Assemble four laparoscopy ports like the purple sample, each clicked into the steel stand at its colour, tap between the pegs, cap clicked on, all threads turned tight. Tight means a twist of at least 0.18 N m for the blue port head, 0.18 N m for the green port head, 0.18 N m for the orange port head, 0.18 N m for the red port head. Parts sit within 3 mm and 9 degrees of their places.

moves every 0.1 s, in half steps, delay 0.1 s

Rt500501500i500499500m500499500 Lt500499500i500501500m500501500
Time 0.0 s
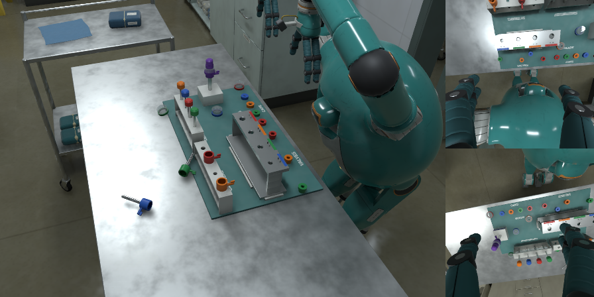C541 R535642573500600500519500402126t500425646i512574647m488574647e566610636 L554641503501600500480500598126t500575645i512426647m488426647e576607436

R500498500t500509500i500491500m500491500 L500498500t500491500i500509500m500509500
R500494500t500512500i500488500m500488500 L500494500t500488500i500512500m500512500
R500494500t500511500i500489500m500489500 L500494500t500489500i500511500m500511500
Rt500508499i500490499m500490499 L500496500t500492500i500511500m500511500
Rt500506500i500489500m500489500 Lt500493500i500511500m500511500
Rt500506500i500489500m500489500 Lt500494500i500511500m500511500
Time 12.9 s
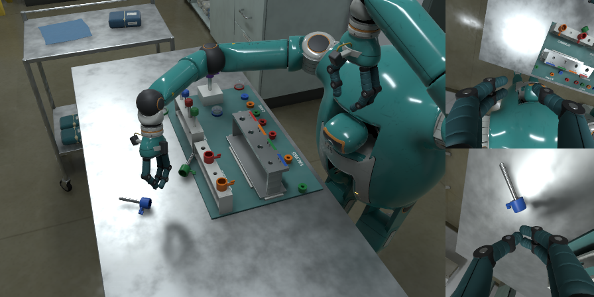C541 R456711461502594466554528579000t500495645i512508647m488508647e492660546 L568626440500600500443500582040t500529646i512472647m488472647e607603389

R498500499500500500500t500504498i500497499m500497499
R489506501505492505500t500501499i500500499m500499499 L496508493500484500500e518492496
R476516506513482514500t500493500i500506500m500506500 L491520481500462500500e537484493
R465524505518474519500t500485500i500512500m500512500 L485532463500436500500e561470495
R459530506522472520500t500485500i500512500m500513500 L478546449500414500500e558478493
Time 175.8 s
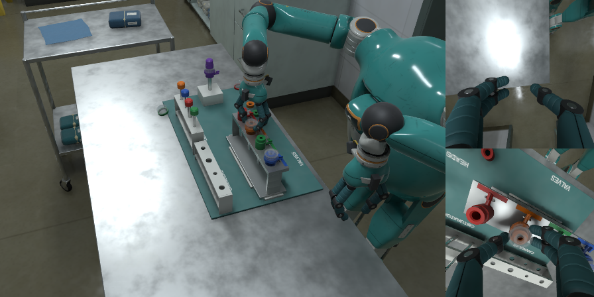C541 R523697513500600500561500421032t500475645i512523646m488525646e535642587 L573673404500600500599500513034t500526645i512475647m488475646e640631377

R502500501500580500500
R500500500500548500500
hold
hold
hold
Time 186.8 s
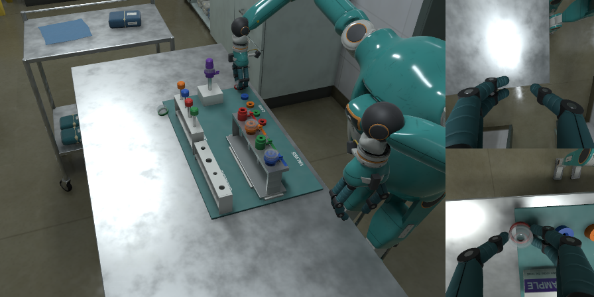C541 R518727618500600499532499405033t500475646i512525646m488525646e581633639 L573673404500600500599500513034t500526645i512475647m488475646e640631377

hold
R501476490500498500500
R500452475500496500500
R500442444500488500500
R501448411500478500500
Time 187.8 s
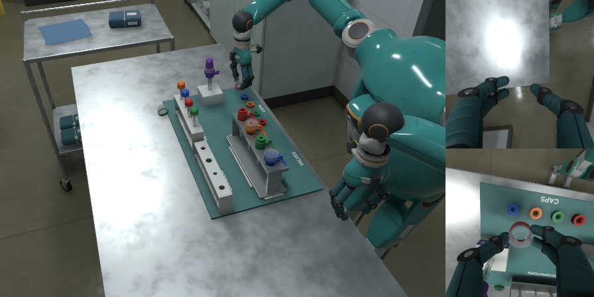C541 R518707586499600500555500417032t500476645i512525646m488525646e571634634 L573673404500600500599500513034t500526645i512475647m488475646e640631377

R500454392501474498500
R498450392498476499500t500509498i500494499
R498452390498476499500
R500452392500476500500m500492498
R500456399500476500500
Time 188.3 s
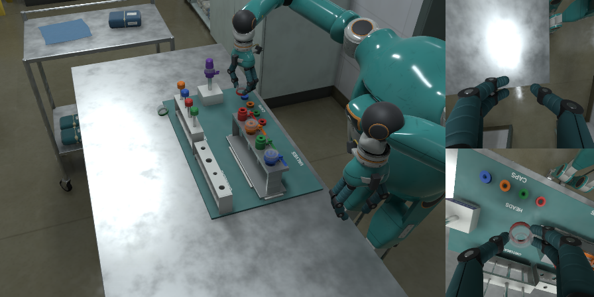C541 R517694557500600499573500432032t500476645i512525647m488525646e553639620 L573673404500600500599500513034t500526645i512475647m488475646e640631377

R500466421500482500500e454496440
R498478444500488500500e469492454
R500488452500490500500
R501496451498488499500
R498502452498488499500
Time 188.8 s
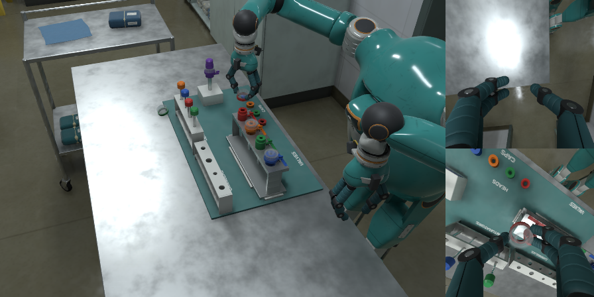C541 R517687538500600500582500443032t500476645i512525647m488525646e543639607 L573673404500600500599500513034t500526645i512475647m488475646e640631377

R499508458500490500500
R501510473500494500500
hold
hold
R499500502
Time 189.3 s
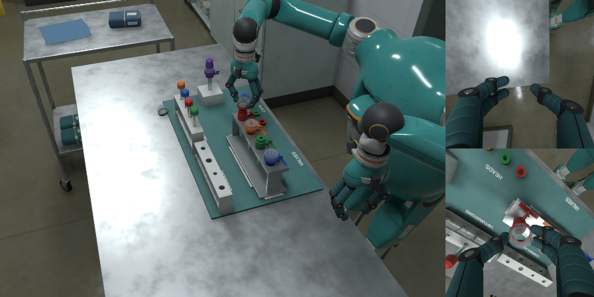C541 R517688531500600499586500448032t500476645i512525647m488525646e540640602 L573673404500600500599500513034t500526645i512475647m488475646e640631377

hold
hold
hold
R498512501
R496524501502498501500
R498526501
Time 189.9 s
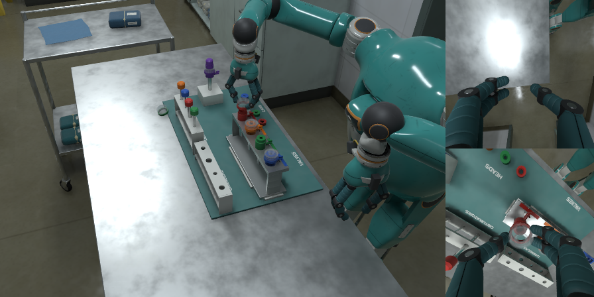C541 R517691531500600500586500448032t500476645i512525647m488525646e540641602 L573673404500600500599500513034t500526645i512475647m488475646e640631377

R500522500
R500520500
R500520500
R500512500
hold
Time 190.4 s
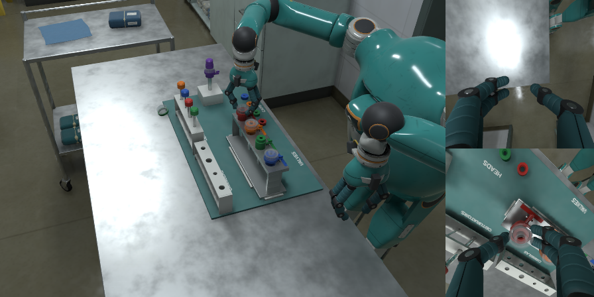C541 R517696531500600500586500449032t500476645i512525647m488525646e540643602 L573673404500600500599500513034t500526645i512475647m488475646e640631377

Rt500510497i500493498m500491498
Ri500492498
Rt500508497i500494498m500493498
R500502500500498500500t500503499i500498499m500497499
R500502500500490500500t500499500i500501500m500501500
R500500500500466500500t500498500i500502500m500502500
R500500500500438500500t500497500i500503500m500503500
R500500500499410502500t500496500i500504500m500504500
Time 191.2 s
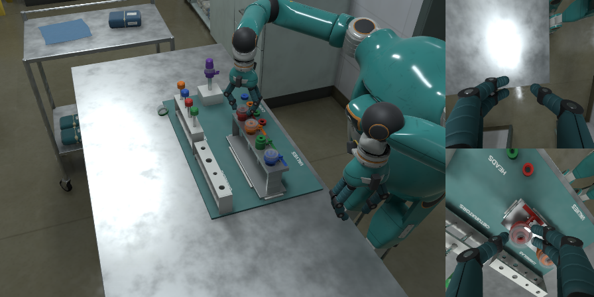C541 R517696531500600500596500472037t500473645i512527646m488527646e540644602 L573673404500600500599500513034t500526645i512475647m488475646e640631377

R501498498499392502500t500494500i500504500m500504500
R501498498502386501500t500496500i500502500m500502500
R501498498502384501500t500498500e499500496
R501500498500384500500
R501498498500384500500
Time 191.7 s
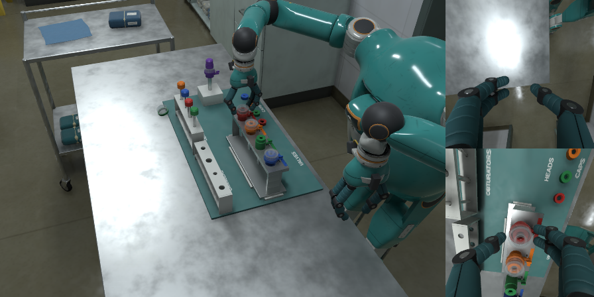C541 R517695531500600500573500568045t500469645i512530646m488530646e540645602 L573673404500600500599500513034t500526645i512475647m488475646e640631377

R502502501500382500500
R502500501499384502500
R502500499499384502500
R502500499502384501500
R500500500502384501500e500500500
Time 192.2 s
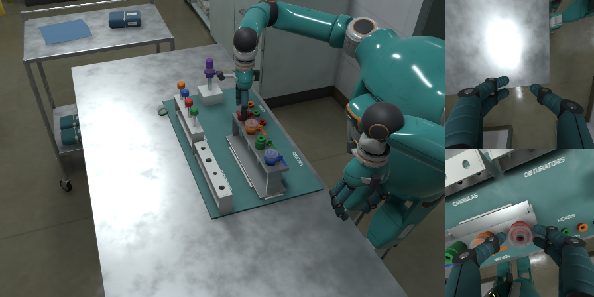C541 R518695530500600500474500597045t500469645i512530646m488530646e539647601 L573673404500600500599500513034t500526645i512475647m488475646e640631377

R499500502500384500500
R501500502500384500500
R501500502500384500500
R500500500499382502500
R500500500499382502500
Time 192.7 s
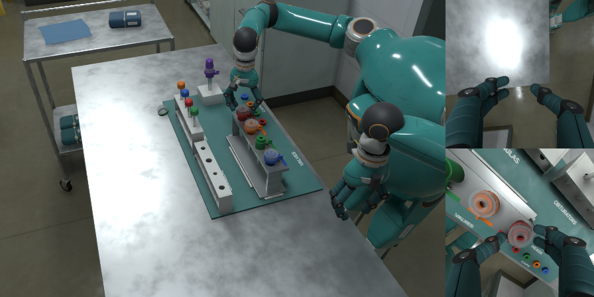C541 R518695531500600500403500523045t500469645i512530646m488530646e539648602 L573673404500600500599500513034t500526645i512475647m488475646e640631377

R499500502502384501500
R499500502502384501500e500498500
R499500502500384500500
R499500502500388500500
R499500502500410500500
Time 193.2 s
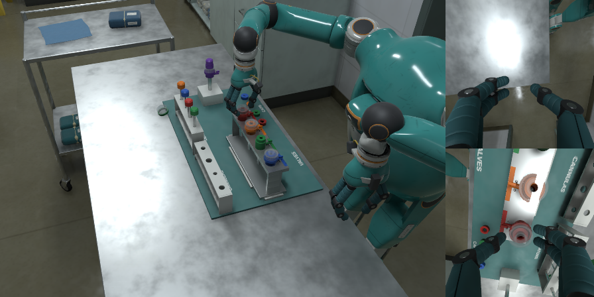C541 R517695531500600500432500427045t500469645i512530646m488530646e539649602 L573673404500600500599500513034t500526645i512475647m488475646e640631377

R500500500500432500500
R498500499500446500500
R498500499502466501500e496530493
R500500500500486500500
R500502500500498500500
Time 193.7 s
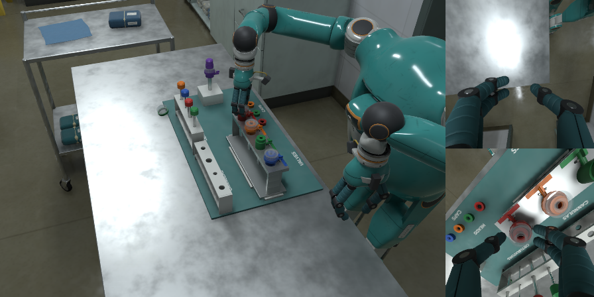C541 R517696531500600500468500405045t500469645i512530646m488530646e539653601 L573673404500600500599500513034t500526645i512475647m488475646e640631377

hold
hold
R500500500500530500500t500502500i500499500m500499500
R500500500500562500500t500510500i500490500m500490500
R502500501500588500500t500502500i500499500m500499500
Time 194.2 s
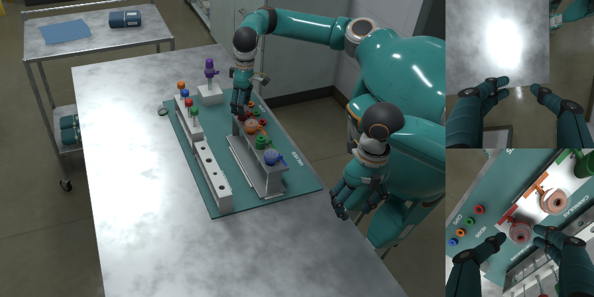C541 R517695531500600500448500415040t500472646i512528646m488528646e539653601 L573673404500600500599500513034t500526645i512475647m488475646e640631377

R501500502500604500500t500506498i500495499m500495499
R499500502500610500500t500509497i500493498m500494498
R499500502498612499500t500511497i500490498m500491498
R500500500498612499500
R500500500500612500500m500495499
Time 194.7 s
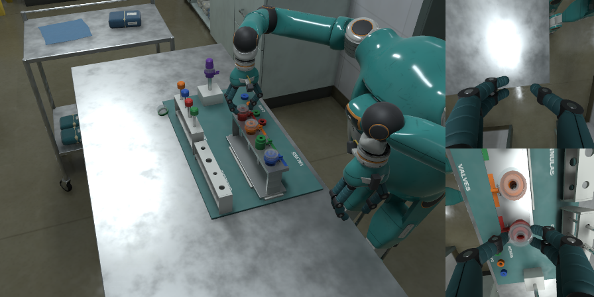C541 R518696531500600500400500497032t500475645i512525646m488523646e539653602 L573673404500600500599500513034t500526645i512475647m488475646e640631377

R500500500500612500500t500511497m500495499
R500500500498614499500
R499500502498612499500
R499500502501612498500
R499500502501612498500
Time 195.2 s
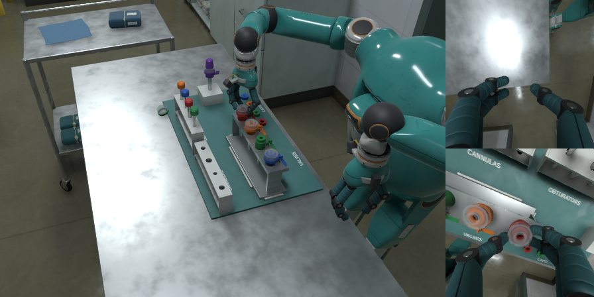C541 R518696531500600500447500585032t500474645i512524646m488522646e539652601 L573673403500600500599500513034t500526645i512475647m488475646e640631377

R499500502500612500500
R499500504500614500500
R499500504500614500500
R499500504500612500500
R499502504501612498500e501490502
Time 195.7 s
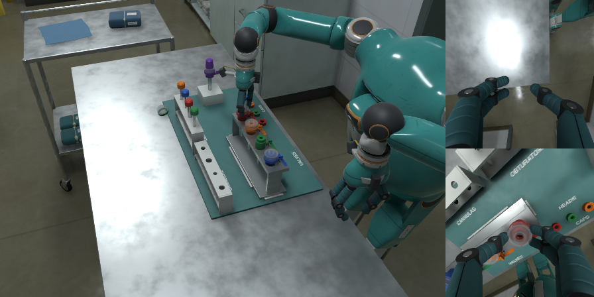C541 R518696530500600500545500589032t500474645i512524646m488522646e539652601 L573673403500600500599500513034t500526645i512475647m488475646e640631377

R499502504501614498500
R501500504501612498500
R501500504500612500500
R500502506500612500500
R501502504501612498500
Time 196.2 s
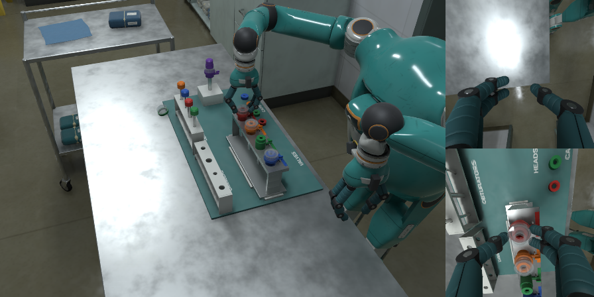C541 R517696530499600500600501506032t500474645i512524646m488522646e539650601 L573673403500600500599500513034t500526645i512475647m488475646e640631377

R503500505501612498500
R503500505501614498500
R503502505501612498500
R503502505501612498500
R503500503500610500500
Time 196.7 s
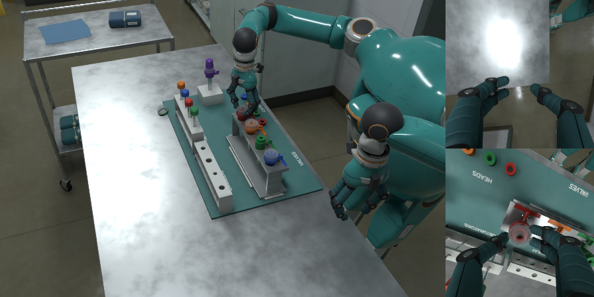C541 R517696531500600500556500417032t500475645i512524646m488523646e539650601 L573673403500600500599500513034t500526645i512475647m488475646e640631377

R503500503500596500500
R503500503499576498500
R504500501499544498500
hold
hold
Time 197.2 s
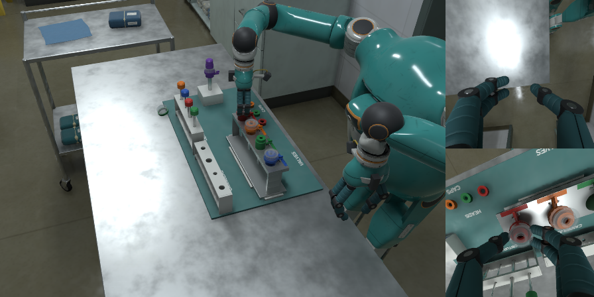C541 R517696531500600500502500400032t500475645i512525646m488523646e539649602 L573673404500600500599500513034t500526645i512475647m488475646e640631377

hold
R504500501500496500500t500505498i500496499m500497499
R504500501500488500500t500501500i500499500m500499500e500492500
R504500501500464500500t500498500i500501500m500501500
R504500501500436500500t500497500i500502500m500503500
R504500501502408501500t500496500i500504500m500504500
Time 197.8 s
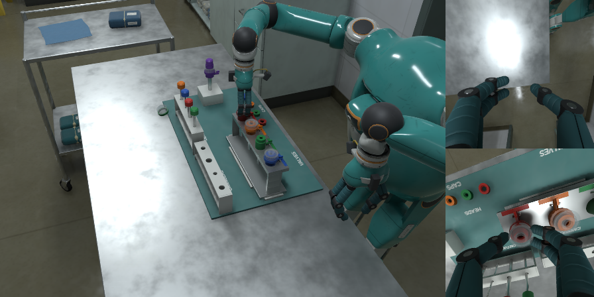C541 R517696531500600500520500402035t500474645i512526647m488525646e539649602 L573673403500600500599500513034t500526645i512475647m488475646e640631377

R502502501502390501500m500503500
R500502500500384500500m500502500
R500500500500384500500t500498500m500502500
R500498500499384502500
R498500499499384502500
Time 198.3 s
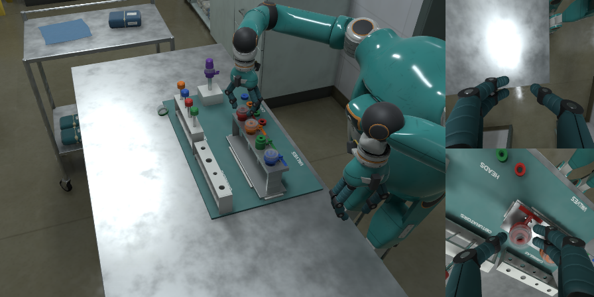C541 R517696531500600500594500465043t500470645i512530647m488529646e539650602 L573673404500600500599500513034t500526645i512475647m488475646e640631377

R498500499502384501500
R501500498502382501500
R501500498500382500500
R501500498500384500500
R501500498499384502500
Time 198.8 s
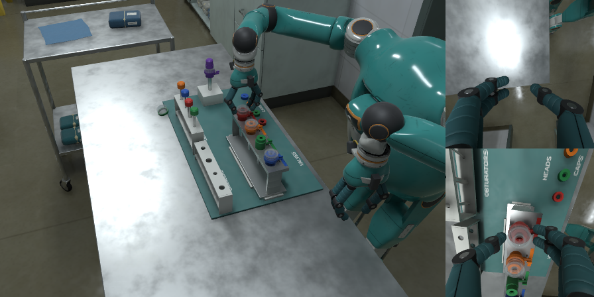C541 R517696531501600500575499566044t500469645i512530647m488530646e539652601 L573673404500600500599500513034t500526645i512475647m488475646e640631377

R502500499499384502500e500496500
R502500501500384500500
R502500501502384501500
R502500501499384502500
R502500501499384502500
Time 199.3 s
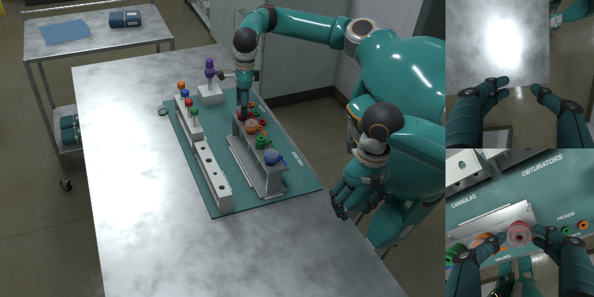C541 R518696531500600500478500598044t500469645i512530647m488530646e539652601 L573673404500600500599500513034t500526645i512475647m488475646e640631377

R501500502500384500500
R500500500502382501500
R500500500502384501500
R502500501500384500500
R501500502500384500500
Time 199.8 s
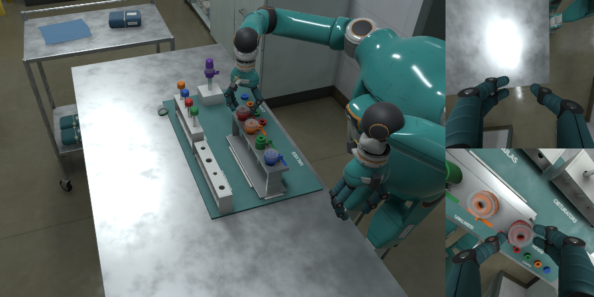C541 R518696531500600500404500527044t500469645i512530647m488530646e539653601 L573673404500600500599500513034t500526645i512475647m488475646e640631377

R499500504500382500500
R498500501500384500500
R498500499499388502500
R500500500501400502500
R499500502502420501500t500504500i500496500m500496500e502494501
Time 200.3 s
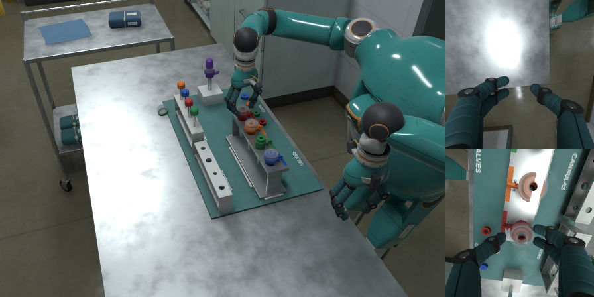C541 R518696531500600500429499430044t500469645i512530647m488530646e539655601 L573673404500600500599500513034t500526645i512475647m488475646e640631377

R500500500500450500500t500511500i500489500m500489500
R498500499500484500500t500503500i500497500m500498500
R500502500500526500500t500504499i500496499m500497499
R501502502500562500500t500506497i500493497m500494498
R501502502500590500500t500508497
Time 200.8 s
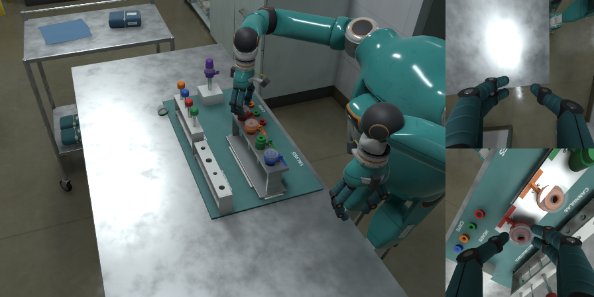C541 R518696531499600500441500420034t500475645i512526647m488526646e539654601 L573673403500600500599500513034t500526645i512475647m488475646e640631377

R502500501501608498500t500505498i500494498m500495498
R502500501501618498500t500506498i500493498m500494498
R499500502500618500500
R499500502500620500500t500509498i500490498m500491499
R499500502498620499500i500491498
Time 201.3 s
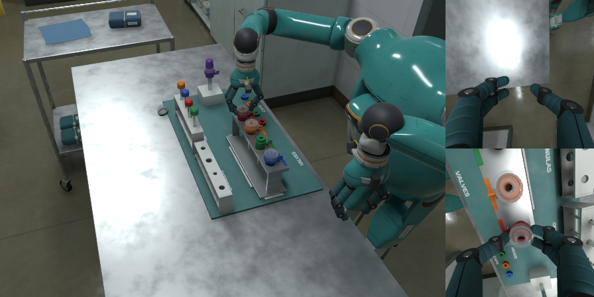C541 R518696531500600500400500507033t500476644i512525646m488525646e539653601 L573673403500600500599500513034t500526645i512475647m488475646e640631377

R499500502498618499500m500492499
R501500502501618498500
R501500502501618498500m500494498e500490500
R499500502501618498500
R501500502500620500500
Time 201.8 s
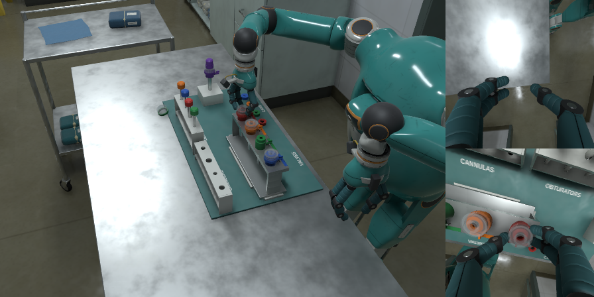C541 R518696531500600500459500591032t500475645i512524646m488523646e539652601 L573673403500600500599500513034t500526645i512475647m488475646e640631377

R501500502500620500500
R499500502500618500500
R499500502499618498500
R501500504499618498500
R501500504500620500500t500511497i500494499
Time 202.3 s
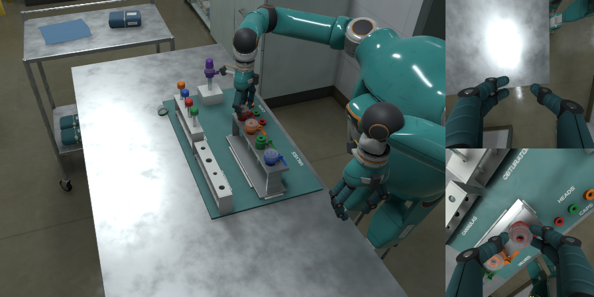C541 R517696531500600499562500578032t500475645i512524646m488523646e539652601 L573673403500600500599500513034t500526645i512475647m488475646e640631377

R501502504500618500500
R501500504501616498500
R501500504501618498500e499490502
R501502504501618498500
R501500504500618500500
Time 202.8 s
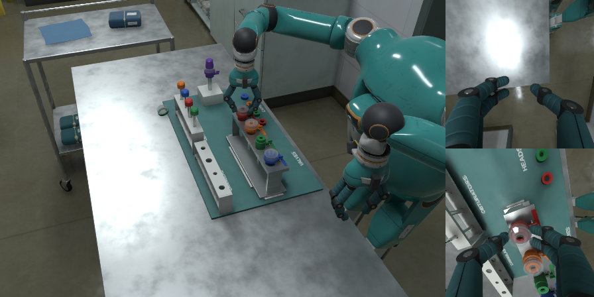C541 R517696531500600500598500481032t500475645i512524646m488524646e539650602 L573673403500600500599500513034t500526645i512475647m488475646e640631377

R503500505500618500500
R503502505501618498500
R503500503499614498500
R503500503500600500500
R503500503500580500500
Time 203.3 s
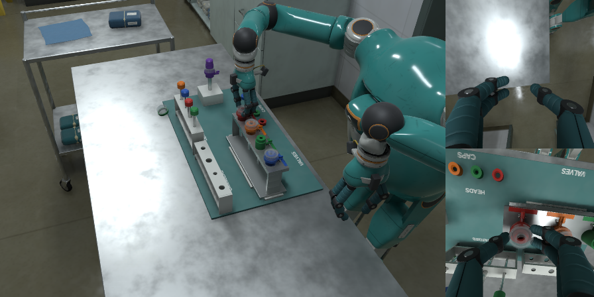C541 R517696531500600500531500405032t500476645i512525647m488525646e539650602 L573673403500600500599500513034t500526645i512475647m488475646e640631377

R501500502500546500500
Ri500491498m500491498
R501500502501502498500
hold
R502500501500500500500
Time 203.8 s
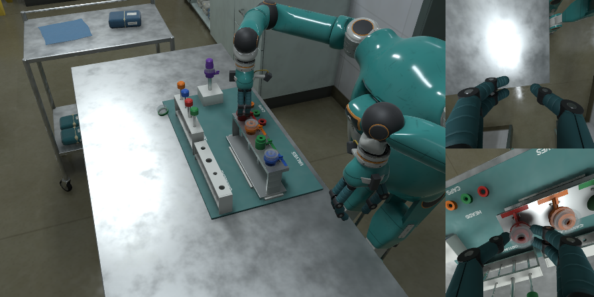C541 R517696531500600500502500400032t500477645i512525647m488525646e539649602 L573673403500600500599500513034t500526645i512475647m488475646e640631377

hold
hold
R501500502500496500500t500507498i500493499m500493499
R501500502500488500500t500502499i500498499m500498499
R502500501500464500500t500499500i500501500m500501500
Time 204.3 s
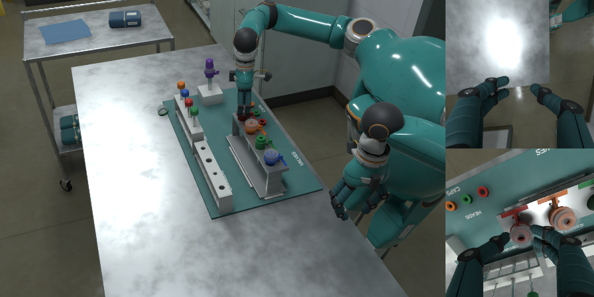C541 R517696531500600500503500400032t500477645i512526647m488526646e540649603 L573673403500600500599500513034t500526645i512475647m488475646e640631377

R500502500502434501500t500498500i500502500m500502500
R500500500502408501500t500497500i500503500m500503500
R500500500500392500500t500496500i500504500m500503500
R500500500500384500500i500503500m500503500e500498500
R498500499502384501500t500497500m500501500
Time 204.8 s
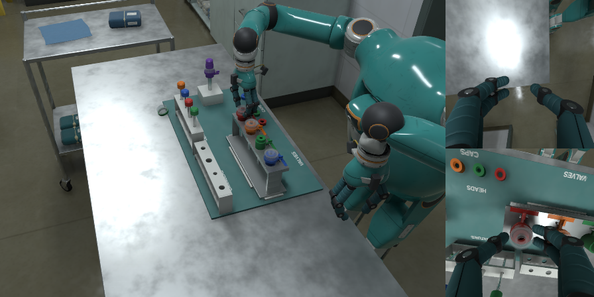C541 R517696531500600500570500429040t500472645i512530647m488529646e539650602 L573673404500600500599500513034t500526645i512475647m488475646e640631377

R499500498501384502500t500497500
R501500498500384500500
R501500498500384500500
R501500498500384500500
R501500498499384502500
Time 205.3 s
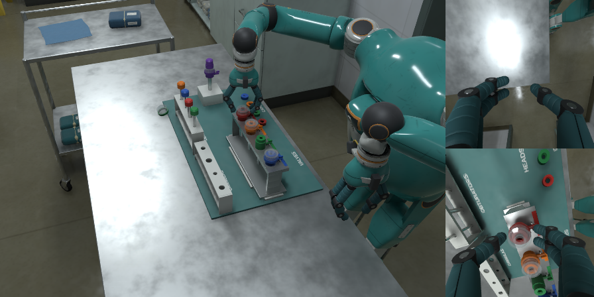C541 R517696531500600500596500528044t500469645i512530647m488530646e539651602 L573673404500600500599500513034t500526645i512475647m488475646e640631377

R501500498499384502500
R501500498502384501500
R502500501502382501500
R502500501500384500500
R502500501500384500500
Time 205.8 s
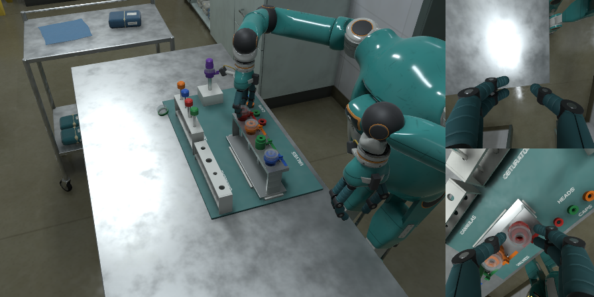C541 R518696531500600500521500598044t500469645i512530647m488530646e539653601 L573673404500600500599500513034t500526645i512475647m488475646e640631377

R502500501500382500500e502496501
R502500501499384502500
R500500500499384502500
R502502501502384501500
R499500502502384501500
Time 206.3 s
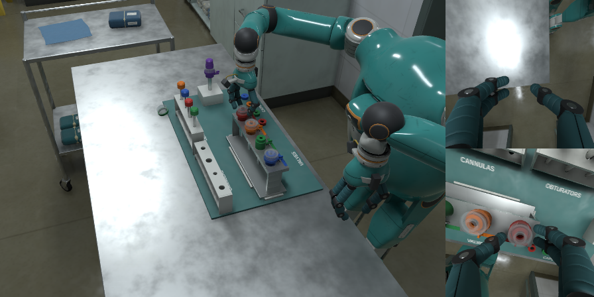C541 R518696531500600500424500565044t500469645i512530647m488530646e539653601 L573673404500600500599500513034t500526645i512475647m488475646e640631377

R499500502500384500500
R499500502500384500500
R499498502500384500500
R500500500500384500500
R500500500500388500500
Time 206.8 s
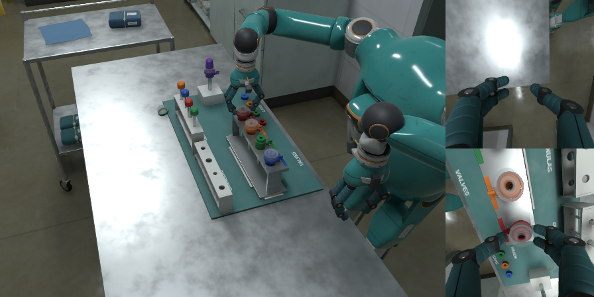C541 R518696531500600500407500464044t500469645i512530647m488530646e539654601 L573673404500600500599500513034t500526645i512475647m488475646e640631377

R499500502501400502500
R499500502501418502500t500503500i500495499m500496500
R499500502500452500500t500511500i500488499m500488500
Rt500502500i500497500m500498500
R500502500501524498500t500504499i500496499m500497499
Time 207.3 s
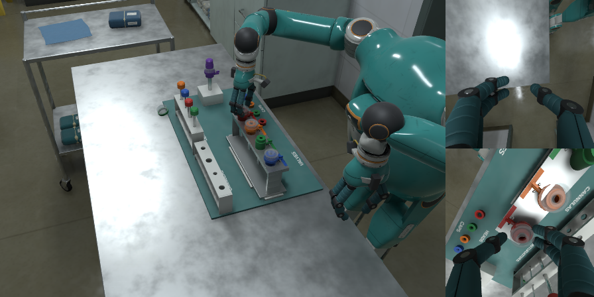C541 R518696531499600500452499412035t500475645i512527647m488526647e539654602 L573673404500600500599500513034t500526645i512475647m488475646e640631377

R502502501501562498500t500506498i500493498m500494498
R502500501500592500500t500508498i500493498m500493498
R502500501500608500500t500510498i500490498m500489498
R500500500500618500500i500489498e499490502
R500500500500620500500
